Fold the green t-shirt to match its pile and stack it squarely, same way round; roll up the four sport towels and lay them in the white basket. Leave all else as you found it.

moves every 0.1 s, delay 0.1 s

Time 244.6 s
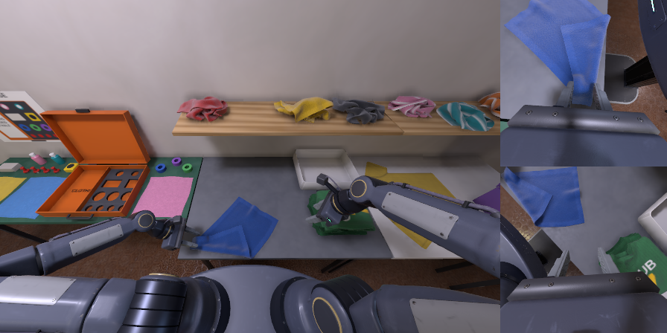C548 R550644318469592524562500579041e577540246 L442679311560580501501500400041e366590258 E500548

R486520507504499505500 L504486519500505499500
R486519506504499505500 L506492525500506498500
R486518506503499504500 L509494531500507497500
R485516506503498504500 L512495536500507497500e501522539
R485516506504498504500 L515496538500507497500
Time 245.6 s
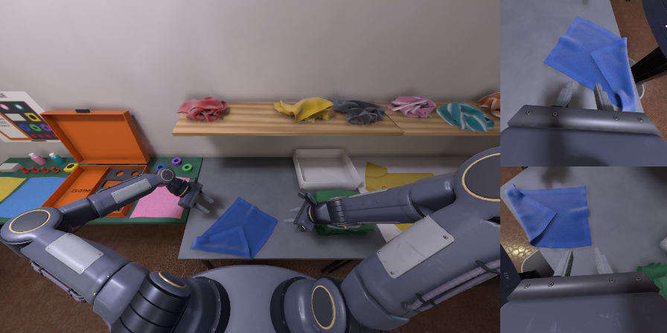C548 R534665326453582532557501582041e580546281 L455671344565575485477500403041e373606294 E500548

R486517505503500505500e497516535 L520502516499509498500
R488516502502500505500e469507538 L517504511500507498500
R492511503e445500535 L513504507500505498500
R496506504502500501500e439499527 L510504505500504499500
R496506503502501501500e443505525 L511504504500504499500
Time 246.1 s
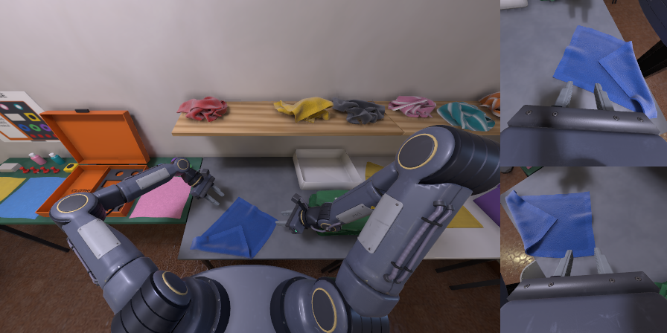C548 R528672328447578534556502583041e569550296 L463673351565572476465499406041e379611304 E500548

R497507503502501501500e449511523 L512505505500504499500
R494511504503500502500e442522529 L519509507500506499500
R490517506504500504500e436536535 L527515510499508498500
R489520508504500505500e441545534 L532519510499510498500
R489520507503500505500e453546528 L534520507499510498500
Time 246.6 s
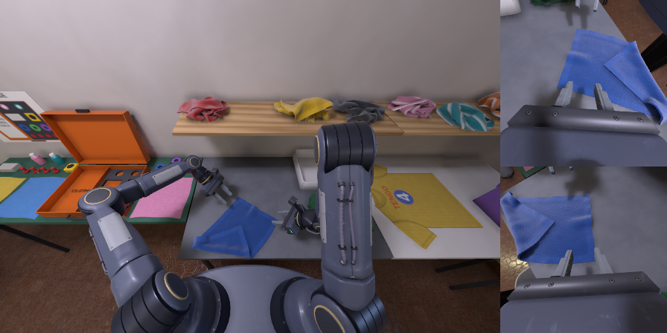C548 R524678331444574538556500583041e537559312 L472677355564570468455500411041e388617314 E500548

R491517505503500504500e467538520 L530518504500508498500
R493512503502500503500e481527512 L522513501500505499500
R496506501e491515505 L512507500500503500500
hold
hold
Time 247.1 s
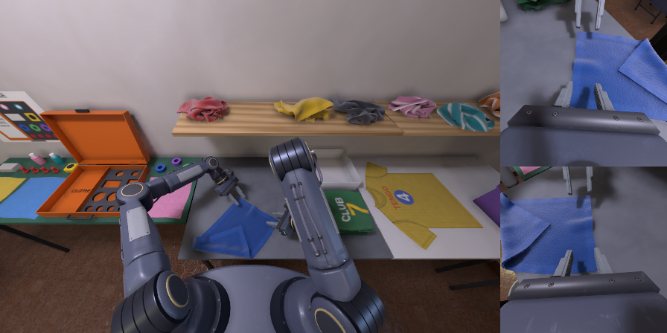C548 R520686334440569540556500583041e521576320 L485686357560568459444500417041e401626324 E500548

hold
hold
hold
R500503499501500500500e497508503 L501503499
R500507499e493514505 L501506499
R501509499e491516505 L500508499
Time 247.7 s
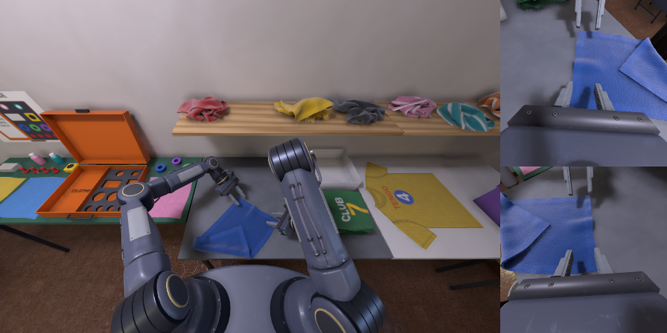C548 R520687334440569541556500583041e520577321 L485687357560568459444500417041e401626324 E500548

R500508499e491515504 L500508499501500499500
R500508499e491515503 L500508499
R500507499501501501500e493514504 L501507499
R501504499e497509503 L501504499
hold
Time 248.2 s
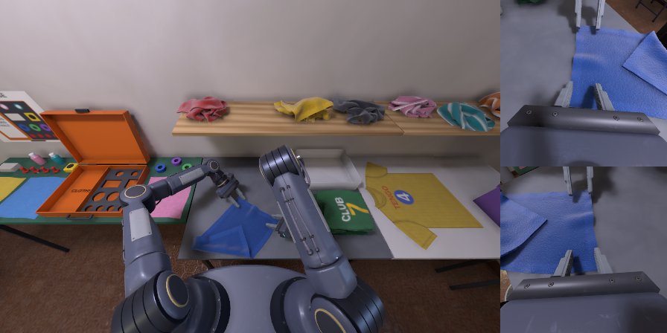C548 R520691333440568542557500582041e516586323 L486691357561568459444501417041e401629324 E500548

hold
R500500499
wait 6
R501501499 L500501499
L500502499
R500502500 L500502499
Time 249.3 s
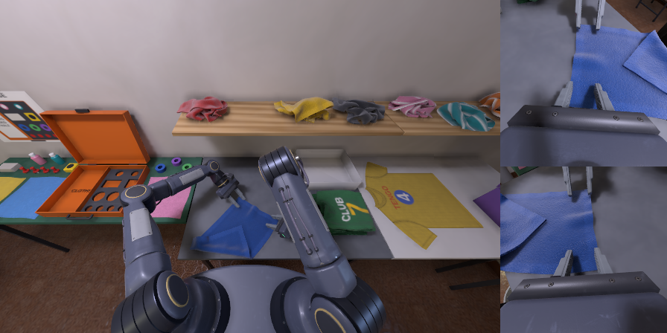C548 R520692333440568542557500582041e516586324 L486692357561568459444501417041e401629324 E500548

L501502499
R501501499 L501502499
R501501499 L501502499
R500502499 L500502499
L500502499
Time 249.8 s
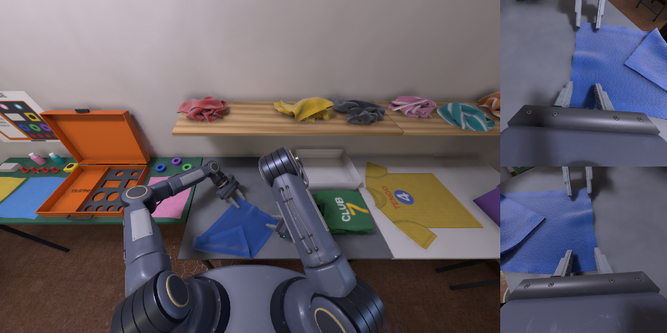C548 R520693334440568542557500582041e516587324 L486693357561568459444501417041e401630324 E500548

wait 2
R500501499500500500495 L500501499500500501495
L500502499
hold
R500501499
L500502499500500500497
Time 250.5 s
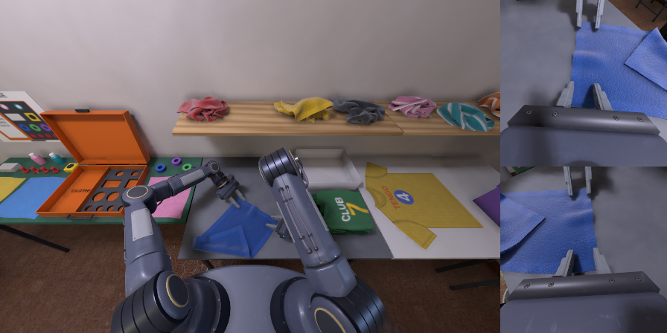C548 R520693334439567542557500582036e516588325 L486693357561568459444500417037e402630324 E500548

hold
R501502500500500499495 L501502499501499501497
hold
R500501499499500500497 L500502499500500500497
hold
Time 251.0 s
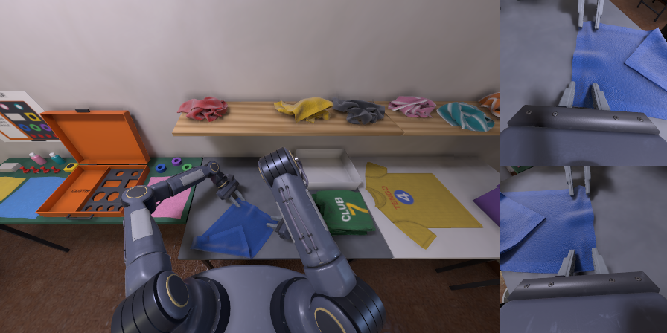C548 R520693334440568542557499582029e516588325 L486693357561568459444501417029e402630324 E500548

R501501500500500500497 L500502499500500501497
hold
R500502499500500499495 L501502499501500501495
hold
R500501499500500500497 L500502499500500500497
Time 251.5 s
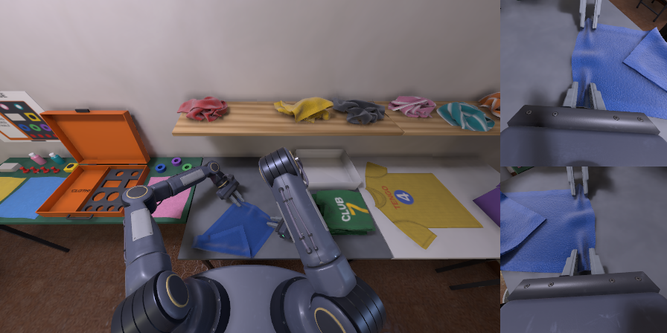C548 R520693334440568542557500582021e516588325 L486693357561568459444501417021e402630324 E500548

R500501499500500500490
R501502499499500499497 L500502499500500501497
hold
R501501499500500500497 L500502499501500501494
hold
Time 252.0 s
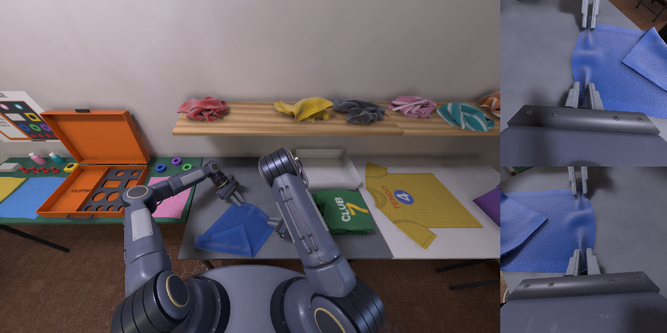C548 R520693334439567542557500582014e516588325 L486693357561568459444501417011e402630324 E500548

R500502499500500499496
hold
R500501499499500500497 L500502499500500500497
hold
R501502500500500500497
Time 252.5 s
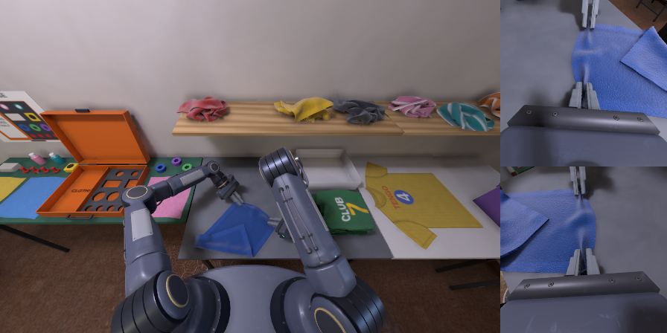C548 R520693334439568542557500582010e516588325 L485693357561568459444501417007e402630324 E500548

hold
hold
R500501499
hold
hold
hold
R500502499
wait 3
R500501499
hold
hold
R500502499
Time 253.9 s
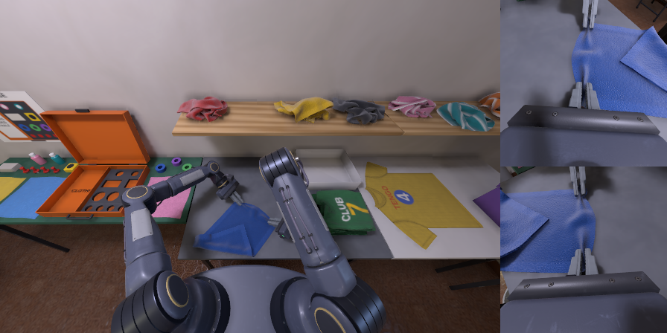C548 R520693334439567542557500582006e516588325 L485693357561568459444501417007e402630324 E500548

hold
hold
hold
R500501499
hold
hold
R500502499
hold
hold
hold
R500501499
hold
hold
R500502499
hold
hold
hold
R500501499
hold
hold
R500502499
hold
hold
hold
hold
R500501499
hold
hold
R500502499
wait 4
R500501499
hold
hold
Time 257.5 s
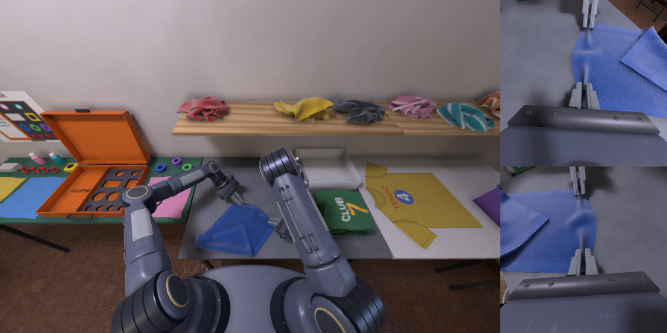C548 R520693334439567542557500582006e516588325 L485693357561568459444501417007e402630324 E500548

R500502499
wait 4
R500501499
hold
hold
R500502499
hold
hold
R500496499500499500500e489502496 L499497498500499500500
R500489499500497501500e486499494 L496490498499498500500
R499481499501496502500e488494492 L493481497499496499495
R500475500502496503500e495486492 L492474496498496498500
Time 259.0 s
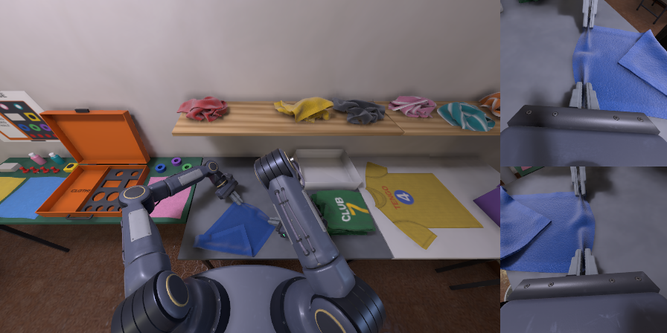C548 R520690333437567541554500584006e513588323 L484691357562567460446500416006e400629323 E500548

R500473500502495503500e498481491 L492472495498496497500
R499472501502495503500 L492472495498495497500
R499472501502494503500 L491472495498494496500
R499473501501494504500 L492472495498494496500
R499473502501493505500 L492472495498494495500
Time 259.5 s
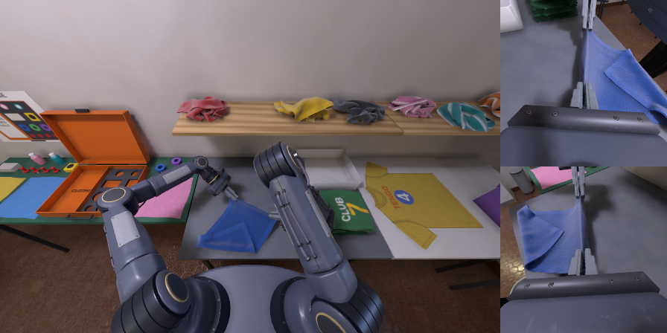C548 R519674334429561535545501589006e514576317 L479674354571561464455500411004e389621316 E500548

R498473503502493505500 L492473494498493495500
R497473503502493505500 L492473494498493495500
R497472503502492506500 L492472492498492495500
R497473504502492506500 L493473492498492495500
R497473505502493505500 L493473492498493494500e484498479
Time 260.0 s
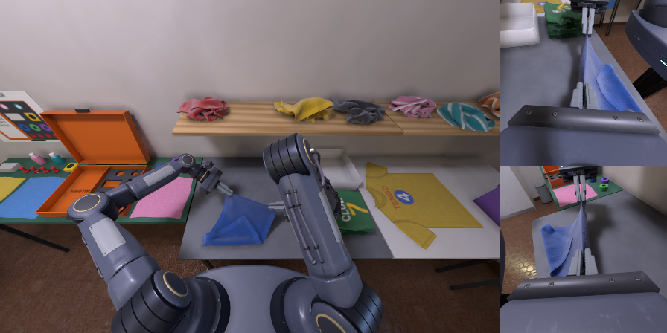C548 R517659337419553527532501595005e519566312 L475660351580553473468500405004e380616306 E500548

R496472504502493505500 L493472492499493494500
R496473504502493505500 L493472492498493495500
R497473504502493506500 L494472494498493495500
R497472504502493506500 L494472494499493495500
R497471503501494505500e514484491 L494471494499494495500
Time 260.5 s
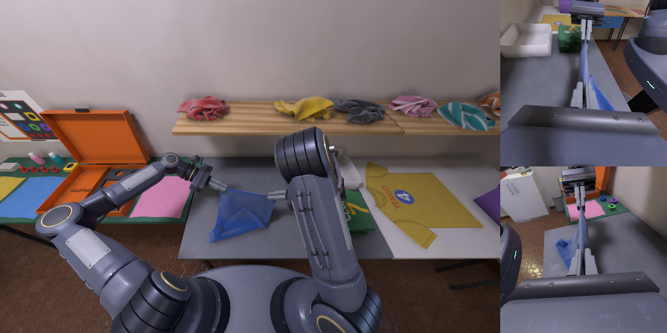C548 R515645339412544518520501598005e522559307 L471645348588545481479500402004e374613297 E500548

R497472502501495505500e519481488 L494471495499495495500
R497472503501496505500e522481486 L495472495499496495500
R497472503500496505500 L495472495500496495500
R496470503500496505500 L495470495500495495500
R496471502500496504500e513489487 L495471496500495495500e495497486
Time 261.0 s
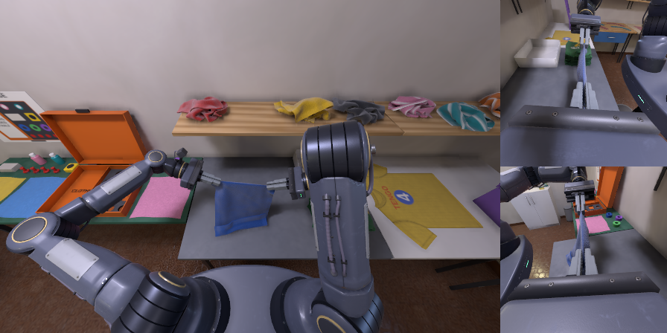C548 R512629342407535510511501599005e532549298 L467629345593535490489500401004e369608286 E500548

R496471502501495505500e518488486 L495470497500496495500e495497488
R497471502501496505500 L496471496499496496500e496495488
R497470503500496505500 L496470496499495496500e497492488
R496471502500496505500e512493491 L496471496500496495500
R497477501501496504500e518494491 L497477497500497496500
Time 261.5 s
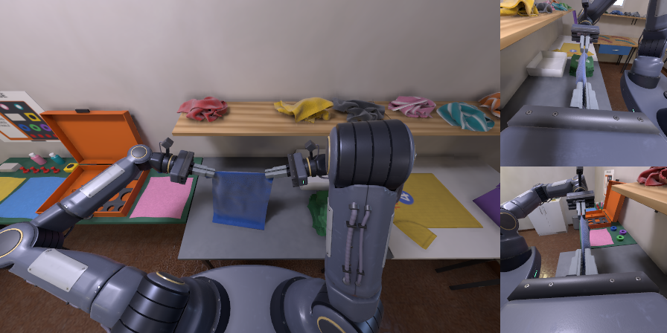C548 R509614343404527502502501600005e539544292 L465613344596528497497500400004e367605280 E500548

R499483501 L499483498500497497500
R500491500500499501500 L500490499
hold
hold
hold
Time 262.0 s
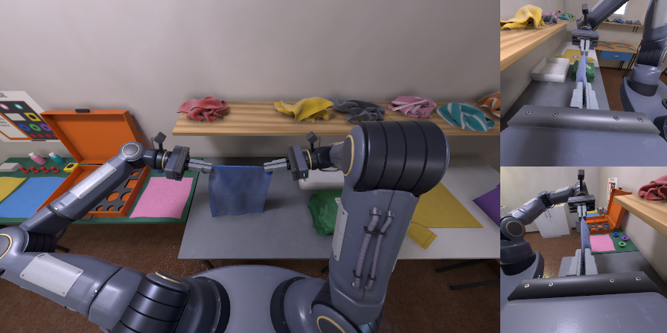C548 R509609344403525500500501600005e542543289 L464609344597525500500500400004e366604278 E500548

hold
hold
R502499499
hold
hold
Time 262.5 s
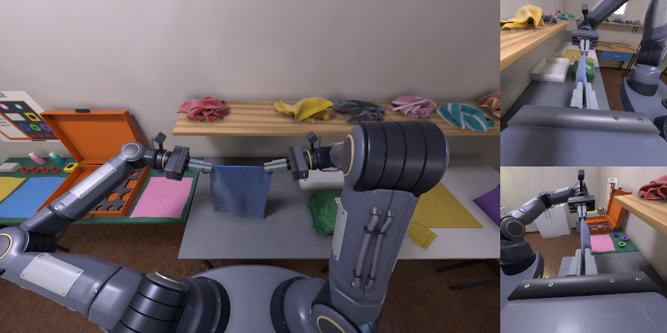C548 R509609344403525500500501600005e542543289 L464609344597525500500500400004e366604278 E500548

R502499498
hold
hold
hold
hold
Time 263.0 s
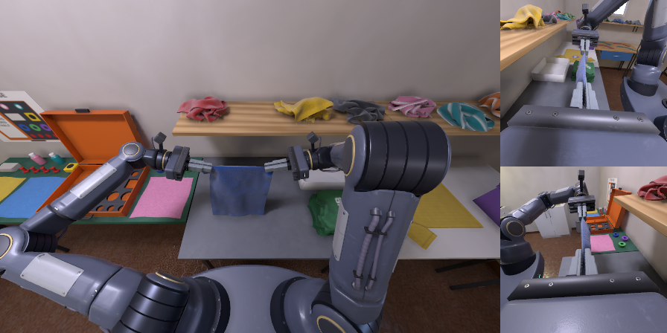C548 R509609344403525500500501600005e542543289 L464609344597525500499500400004e366604278 E500548

hold
hold
hold
hold
hold
